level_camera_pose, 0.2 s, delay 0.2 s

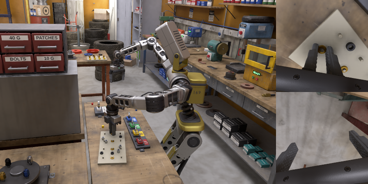R -147 626 1860, 0 100 0, -76 0 -65, 110. L -122 733 1218, 0 100 0, 62 0 -78, 18. Base. Camera 757, 1 36 93, 100 -4 0
R463656715500600500424500435110 L470683554500600500562500422018 B500500500

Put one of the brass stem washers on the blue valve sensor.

L470677555500600500562500422000
